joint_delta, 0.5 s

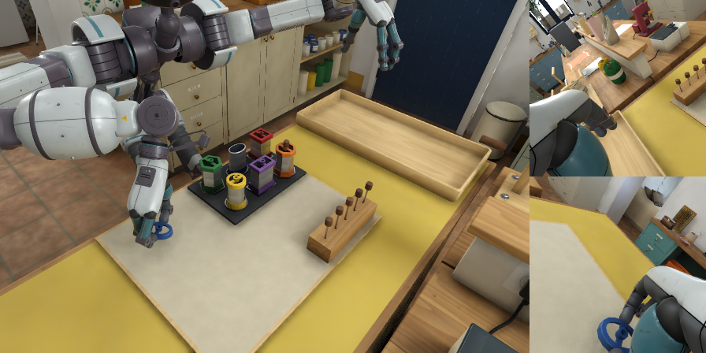R joints 138 64 -97 126 59 -105 109, 674 -344 43, 2 -4 -100, 60 -80 4, 21, tips 24 28 133, 25 86 135, 9 54 86. L joints 149 67 -76 114 86 -91 44, 674 323 295, 0 0 -100, -100 4 0, 119, tips 21 14 152, 30 -130 154, 6 -130 154. Torso joints 267. Camera 1202 -523 651, -56 52 -64, 66 75 4

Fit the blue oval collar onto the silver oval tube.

R554476551549562537372485t500506499i501494498m500500494 L499500499500499501500500 T501
